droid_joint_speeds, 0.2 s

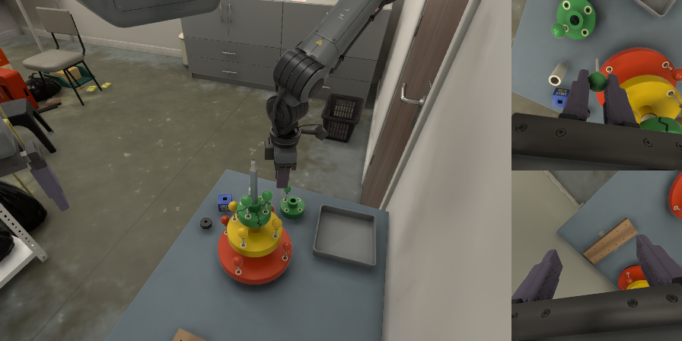R joints -28 129 11 126 -52 15 144, 376 -380 1149, 0 0 -100, 0 100 0, 94. L joints 80 22 -118 105 -61 -16 45, 364 98 925, -1 0 -100, 81 -59 -1, 22. Torso joints 574. Base. Camera 744 -276 1429, -59 45 -67, 61 79 -1

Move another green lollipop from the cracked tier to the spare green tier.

[0.00, 0.00, 0.00, 0.00, 0.00, 0.00, 0.00, 0.00, -0.33, 0.32, -0.13, -0.32, 0.39, -0.18, -0.12, 0.83, 0.000, 0.000, 0.000, 0.00]
